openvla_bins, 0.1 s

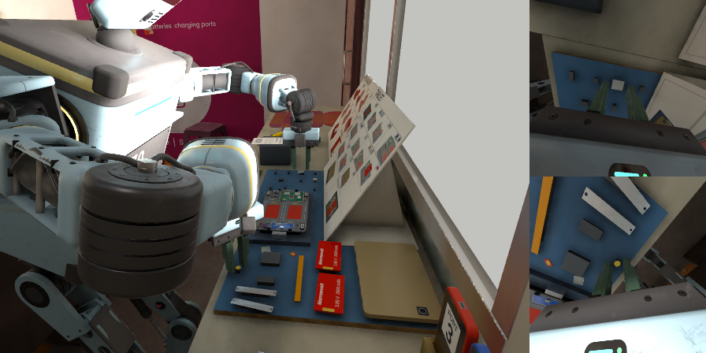R -56 171 677, 4 92 40, -81 26 -53, 20. L 118 -36 1107, 4 91 40, 98 4 -18, 31. Base. Camera 460, -4 -91 -40

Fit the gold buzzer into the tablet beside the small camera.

128 128 128 128 128 128 0 128 128 128 128 128 128 72 128 128 128
